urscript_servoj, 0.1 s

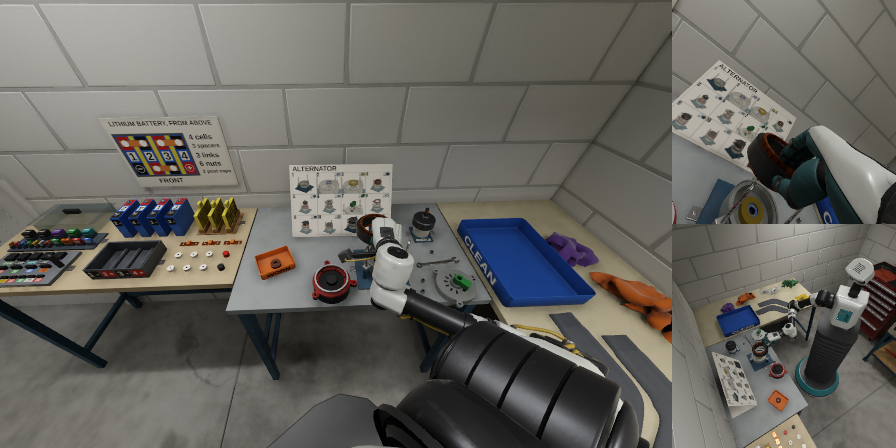R joints -24 46 124 -26 -68 80, 394 -459 225, 41 -35 -84, 62 -57 54, 13, tips 16 33 123, 21 61 126, 5 61 126, -11 71 121, -28 57 109. Torso joints 443. Base. Head -37 41. Camera 59 -58 733, 60 -45 -66, -60 -80 0
servoj([-0.4109, 0.8053, 2.1693, -0.4519, -1.1868, 1.4018])
rq_move(221)
set_thumb([0.016, 0.033, 0.123])
set_index([0.021, 0.061, 0.126])
set_middle([0.005, 0.061, 0.126])
set_ring([-0.011, 0.071, 0.121])
set_little([-0.028, 0.057, 0.109])
set_torso([0.443])
set_base([0.000, 0.000, 0.0000])
set_head([-0.6467, 0.7218])

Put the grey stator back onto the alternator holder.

servoj([-0.3536, 0.7403, 2.1311, -0.5152, -1.2817, 1.3969])
rq_move(255)
set_thumb([0.018, 0.077, 0.097])
set_index([0.019, 0.032, 0.111])
set_middle([0.005, 0.044, 0.117])
set_ring([-0.011, 0.065, 0.120])
set_base([0.000, 0.000, -0.0001])
